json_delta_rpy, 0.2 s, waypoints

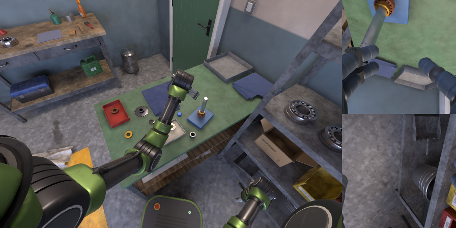R 288 -399 722, 32 -27 -91, 68 -60 42, 126, tips 0 -75 146, 12 74 147, -12 74 147. L 690 -18 1056, 35 -45 -82, 65 75 -14, 49, tips 0 33 145, 12 -32 147, -12 -32 146. Base. Camera 106 10 1642, 58 9 -81, 15 -99 0

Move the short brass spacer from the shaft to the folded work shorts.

{"right": {"position": {"x": -0.1, "y": 0.1, "z": 0.1}, "index": {"index_x": 0.0, "index_y": -0.1, "index_z": 0.0}, "middle": {"middle_x": 0.0, "middle_y": -0.1, "middle_z": 0.0}}, "left": {"position": {"x": 0.3, "y": -62.7, "z": 22.2}, "rotation": {"roll": -0.5, "pitch": 0.0, "yaw": -0.5}, "thumb": {"thumb_x": 0.0, "thumb_y": 0.4, "thumb_z": -0.4}, "index": {"index_x": 0.0, "index_y": -0.5, "index_z": 0.0}, "middle": {"middle_x": 0.0, "middle_y": 0.5, "middle_z": -0.7}}, "base": {"forward": 0.1, "left": 0.0, "turn_left": 0.0}}
